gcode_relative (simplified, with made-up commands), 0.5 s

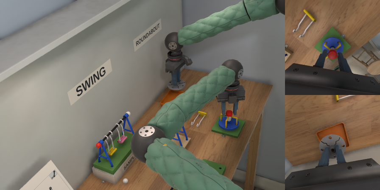R 846 -478 119, 0 0 -100, -1 100 0, 20. L 544 -409 84, 0 0 -100, -81 -59 0, 37. Base. Camera 115 689 980, 52 -64 -56, -81 -58 -10

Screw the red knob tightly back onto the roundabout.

T1 G91 G1 X0.0 Y0.0 Z0.0 A0.0 B0.0 C0.0 S12.6
T2 G91 G1 X0.3 Y-0.5 Z-0.3 A0.1 B0.1 C44.7 S37.0
